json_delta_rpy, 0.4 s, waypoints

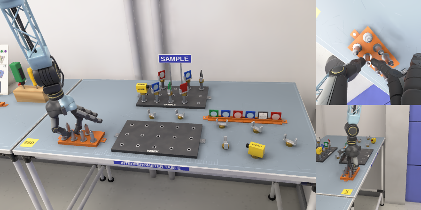R 689 -46 60, 4 -6 -100, 50 -86 8, 13, tips 0 -20 176, 30 122 160, 0 16 179, -30 122 160. Base. Camera -279 -472 737, 85 4 -52, -1 -100 -10

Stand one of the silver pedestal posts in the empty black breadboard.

{"arm": {"position": {"x": 0.0, "y": 0.4, "z": 6.0}, "grip": 0.00, "thumb": {"thumb_x": 0.0, "thumb_y": 14.3, "thumb_z": -5.5}, "index": {"index_x": 0.0, "index_y": -10.8, "index_z": 8.6}, "middle": {"middle_x": 0.0, "middle_y": -21.0, "middle_z": -9.9}, "ring": {"ring_x": 0.0, "ring_y": -10.8, "ring_z": 8.6}}}
